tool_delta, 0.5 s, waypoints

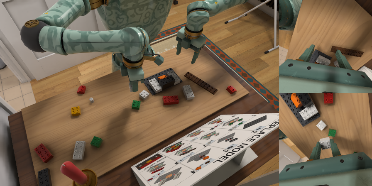R -20 571 434, -1 100 0, 24 0 -97, 30. L 212 601 618, 0 100 0, 73 0 -69, 71. Base. Camera 1470, 0 82 57, 100 0 0

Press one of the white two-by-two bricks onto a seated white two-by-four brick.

R602475505500500472470 L500500500 B500500500
